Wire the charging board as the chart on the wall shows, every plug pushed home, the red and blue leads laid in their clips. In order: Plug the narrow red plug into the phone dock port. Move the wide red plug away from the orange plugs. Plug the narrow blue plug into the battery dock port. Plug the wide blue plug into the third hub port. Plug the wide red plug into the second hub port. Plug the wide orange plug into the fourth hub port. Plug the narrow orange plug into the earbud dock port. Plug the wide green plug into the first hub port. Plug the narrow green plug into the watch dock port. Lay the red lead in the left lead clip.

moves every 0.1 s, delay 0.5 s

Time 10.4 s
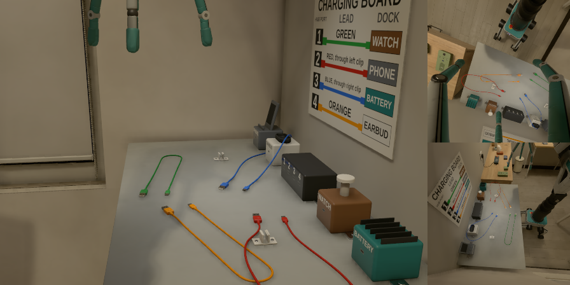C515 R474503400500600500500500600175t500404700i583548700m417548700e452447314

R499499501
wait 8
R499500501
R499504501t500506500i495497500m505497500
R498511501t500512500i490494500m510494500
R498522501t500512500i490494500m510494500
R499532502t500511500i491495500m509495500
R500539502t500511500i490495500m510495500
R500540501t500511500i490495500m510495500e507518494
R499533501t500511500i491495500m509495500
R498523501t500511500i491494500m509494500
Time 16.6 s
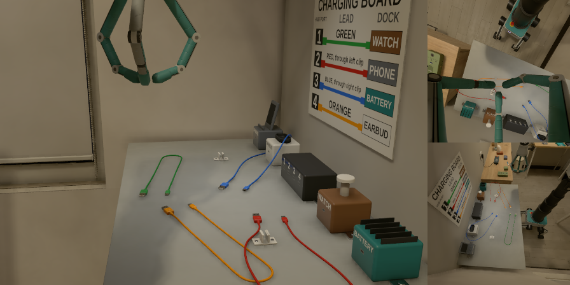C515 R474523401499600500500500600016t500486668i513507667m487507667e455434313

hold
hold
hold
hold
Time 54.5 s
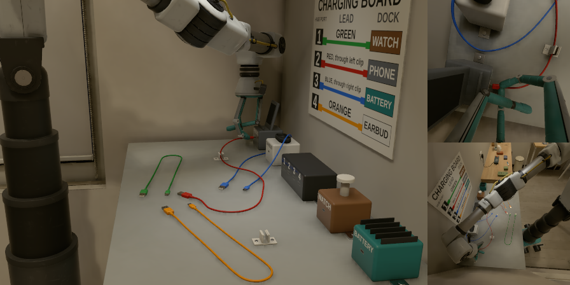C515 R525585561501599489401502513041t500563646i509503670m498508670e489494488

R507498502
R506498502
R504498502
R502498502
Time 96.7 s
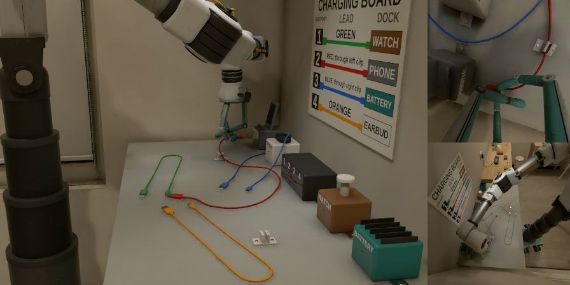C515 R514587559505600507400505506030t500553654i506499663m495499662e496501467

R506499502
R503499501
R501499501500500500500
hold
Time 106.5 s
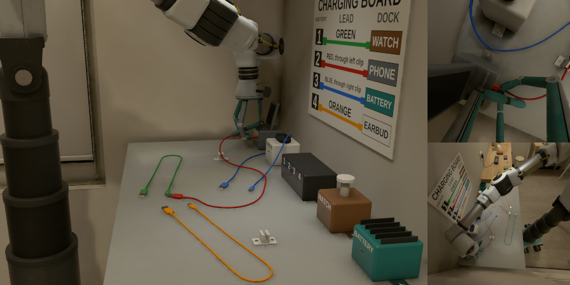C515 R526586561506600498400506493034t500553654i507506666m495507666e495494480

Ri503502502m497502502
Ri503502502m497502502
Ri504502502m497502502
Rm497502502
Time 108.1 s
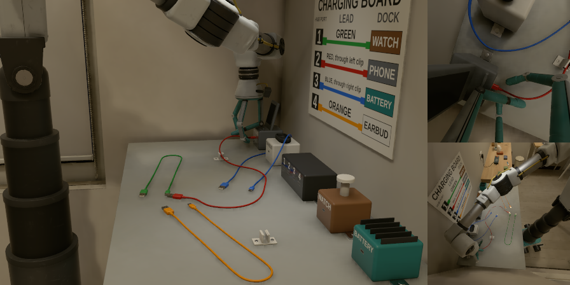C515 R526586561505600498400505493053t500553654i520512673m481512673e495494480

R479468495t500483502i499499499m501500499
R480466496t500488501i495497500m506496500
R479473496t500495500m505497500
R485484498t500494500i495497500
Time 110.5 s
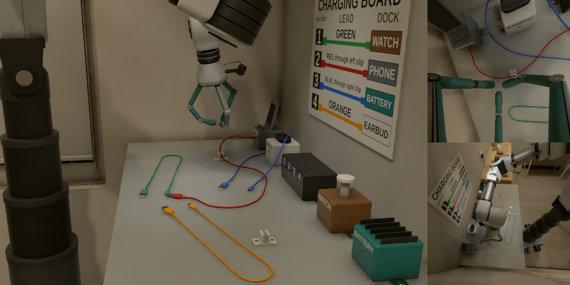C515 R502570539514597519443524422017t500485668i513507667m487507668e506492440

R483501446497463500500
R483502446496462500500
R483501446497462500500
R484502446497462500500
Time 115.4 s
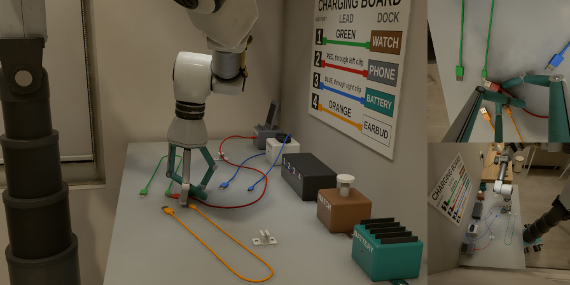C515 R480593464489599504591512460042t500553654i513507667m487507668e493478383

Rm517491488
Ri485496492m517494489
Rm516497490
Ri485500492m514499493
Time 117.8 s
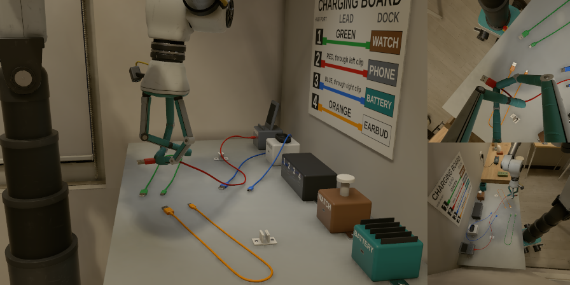C515 R472563432490599495591511540031t500553654i506498668m495497668e471456357

R503551483500491500500
R503544489500494500500
R501531494
R500519498
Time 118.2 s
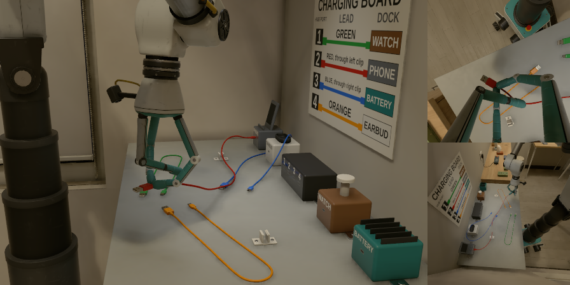C515 R472571417492599491568512572031t500553654i506498668m495497668e461451351

R499508500
R498503501
hold
hold
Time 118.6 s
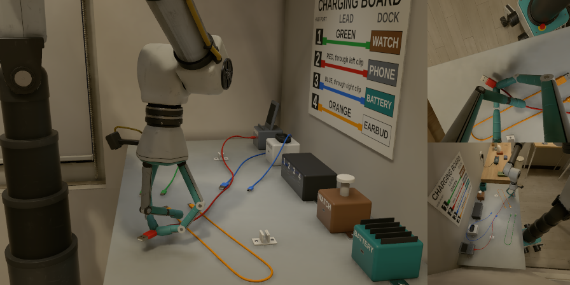C515 R474588411493599490559512580031t500553654i506498668m495497668e465455353

hold
R499498501t500484507i497503499m502504499
R500497501t500451513i501507499m497508499
R500495500t500438513i507511499m492512498
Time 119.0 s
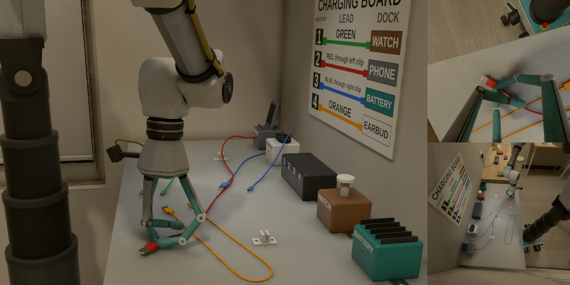C515 R474592411493599490559512580031t500553654i506498668m495497668e468458355

R500494500t500457505i508510498m491511497
R499491500t500479501i505507499m495506499
R498488501t500491500i501500501m499500501
R498484501i499498501m501497502
R499482501t500496501
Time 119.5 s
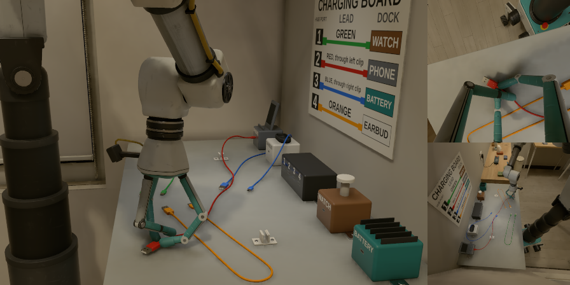C515 R474592411493599490559512580011t500521665i507503668m493503668e468458355

R499478500i499499500
R499477501m501499500
R499482501
hold
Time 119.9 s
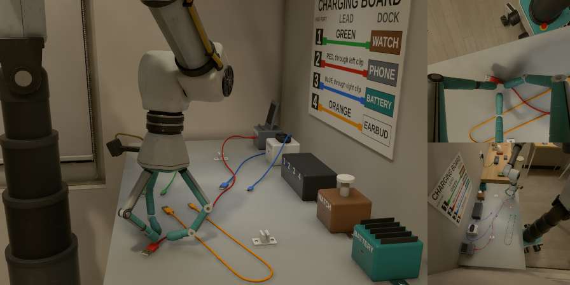C515 R474589411493599490559512580018t500487667i514509667m486509667e466456354

hold
hold
R498494501500507500500
R498488501500515500500
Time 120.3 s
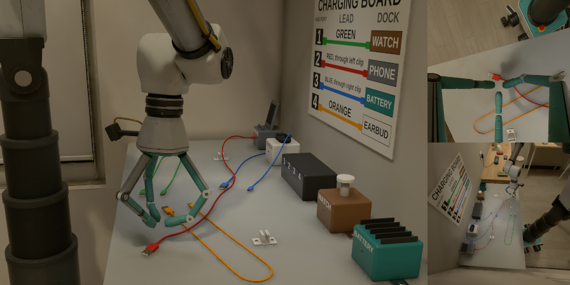C515 R474582411493599490559512580017t500485668i513508668m487508668e463453352

R500481503500530500500
R503478506500543500500
R508482513500554500500
R512489519500559500500
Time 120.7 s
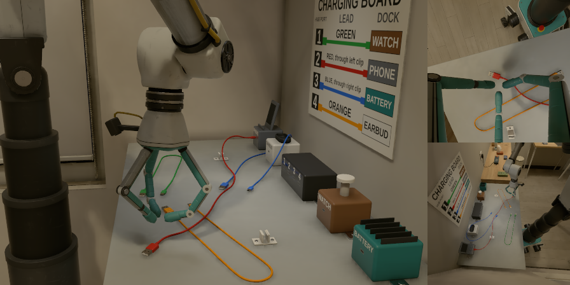C515 R474580411493599490559512580017t500485668i513508668m487507668e462452351

R515495524500560500500
R517498526500561500500
R517499526500561499500
R516499527501561499500
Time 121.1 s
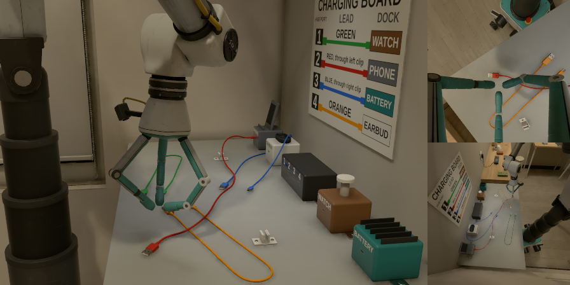C515 R475575412490599493584512553017t500485668i513508668m487507668e459450350

R516499526501561499500
R516499526501561500500
R516499526500561500500
R516499526500561500500
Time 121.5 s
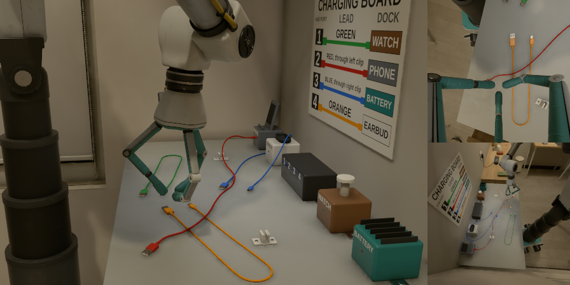C515 R480573420488599501598512485017t500485668i513508668m487507668e461451351

R515499526500561500500e515506508
R516498526500562500500e518505510
R516498527500562499500
R516498526500561499500
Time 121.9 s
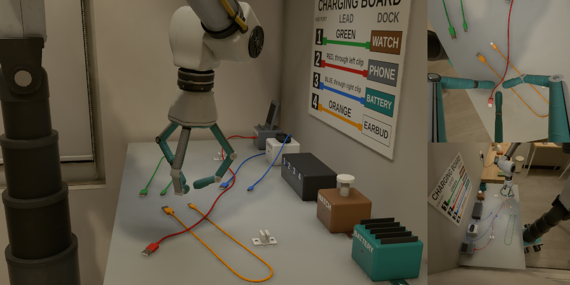C515 R486573429492599509564512424017t500485668i513508668m487507668e465453353

R515499526500561500500
R516499526500561500500
R516499526500562500500
R516498526500562500500
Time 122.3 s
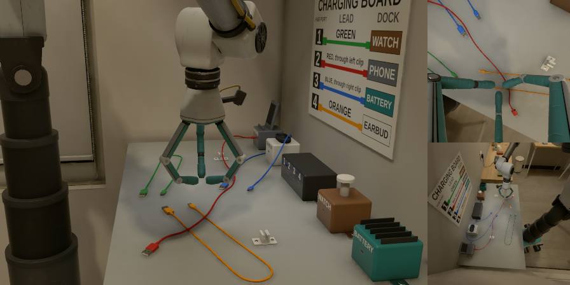C515 R493573438499599511497511401017t500485668i513508668m487507668e470456356

R516498526500562500500e527513527
R516499526500561500500e527513529
R517499526500561500500e526513530
R516499526500561500500e523516531
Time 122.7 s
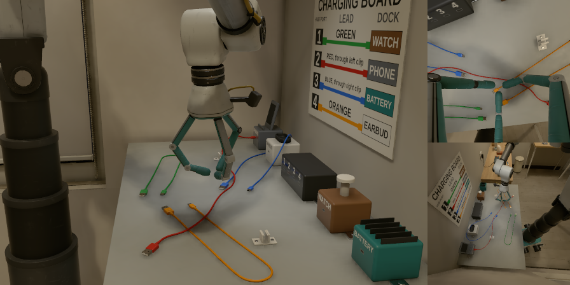C515 R499573447507599509433511427017t500485668i513508668m487507668e479459362

R516499526500562500500e521516530
R516499526500562500500e519516530
R516498526500562500500e517515530
R516498526500561500500e515514529
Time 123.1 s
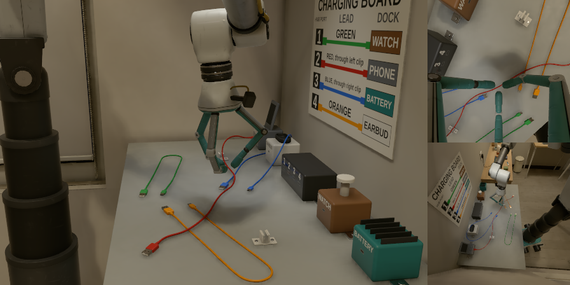C515 R506573455511599502401511490017t500485668i513508668m487507668e488464372

R516498526500561500500e513514528
R515500525501560500500e511513526
R514508523501556500500e508516524
R512516520500548500500
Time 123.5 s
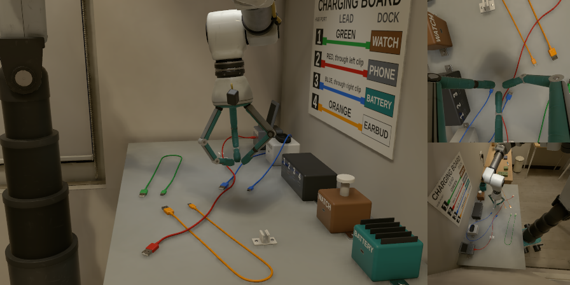C515 R511573463509599494420511559017t500485668i513508668m487507668e496470383

R508520514500532500500
R503518507
R500511502
hold
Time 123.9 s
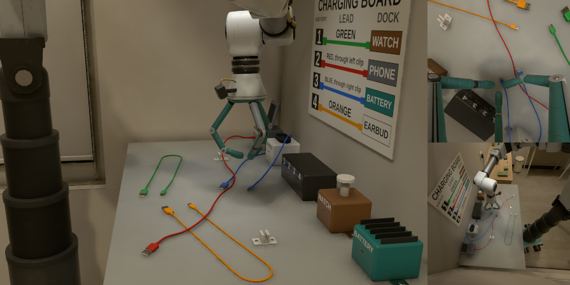C515 R517573472502599490478510597017t500485668i513508668m487507668e502475394

hold
hold
Rt500507506
hold
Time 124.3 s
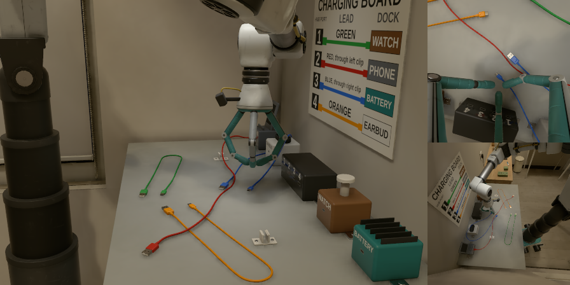C515 R519580476498599489514511598017t500485668i513508668m487507668e503480401

Rt500507506
Rt500507505
Rt500507505
Rt500507505
Rt500510502
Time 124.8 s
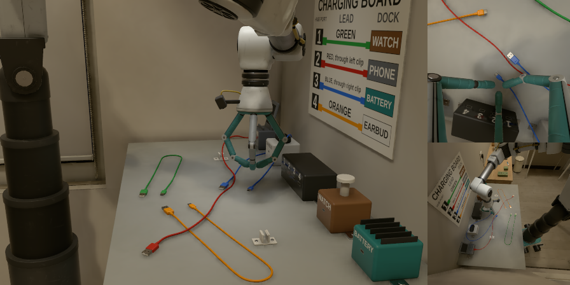C515 R519580476499599490514510598016t500486669i513508668m487507668e503481401

Rt500512499
Rt500514496
Rt500515495
Rt500515494
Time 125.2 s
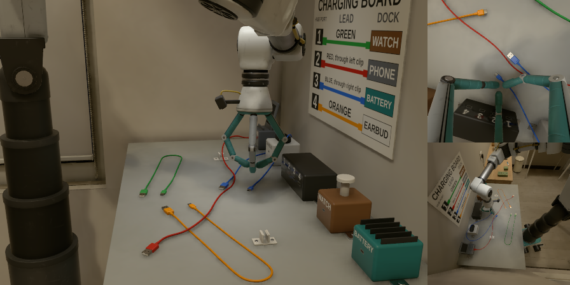C515 R519580476499599490514510598009t500497678i513508668m487507668e503481401

Rt500514494
Rt500514493
Rt500514492
R499501500t500514492
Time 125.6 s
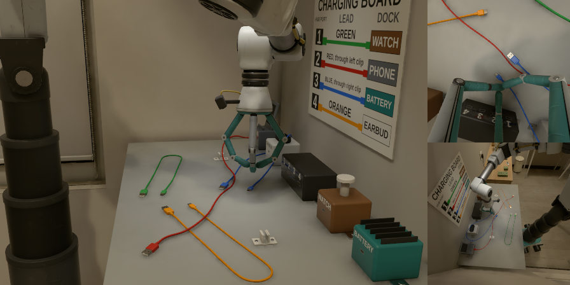C515 R519580476499599490514510598014t500511678i513508668m487507668e503481401

R499504500t500513491
R498510500t500513491
R498515501t500510492
R497518501
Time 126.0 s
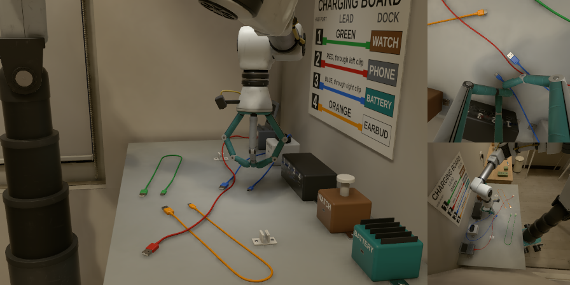C515 R519580476499599490514510598026t500530670i513508668m487507668e503481401

R498519501
R498519500
R498517500
R499513500
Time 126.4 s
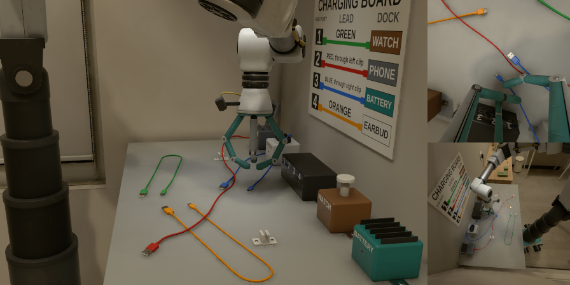C515 R520582476499599490514510598038t500548659i513508668m487507668e503481401

R499508500
R499504501
hold
hold
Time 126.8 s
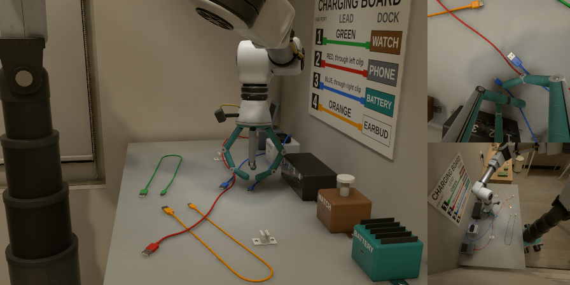C515 R519589476499599490514511598042t500553654i513508668m487507668e502485402

R499499500
hold
Ri491495505m509495505
Rm509495504
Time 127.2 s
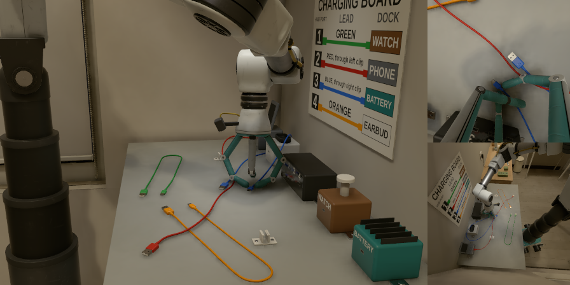C515 R519593476499599490514510598042t500553654i513508668m487507668e502486403

Ri484490489m516491489
Ri484490488m517491488
Ri485493489m516494489
Ri486498495m515499495
Ri485499494
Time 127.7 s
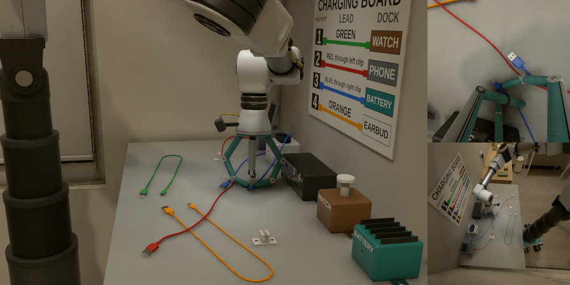C515 R519592476499599490514510599036t500553654i509505670m491505670e502486403

hold
Rm514499493
hold
hold
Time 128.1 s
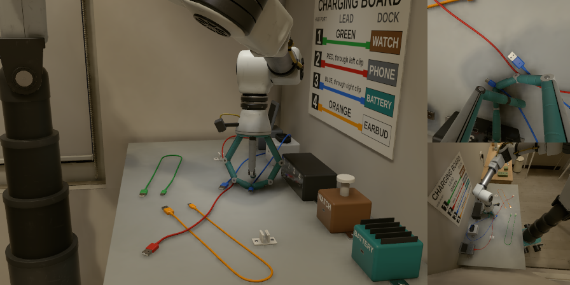C515 R519593476499599490514510598031t500553654i506498667m495497667e502486403

R499494501
R499487500
R499474501
R498463502500499500500
R498455506500498500500
R497452511500496500500e507480499
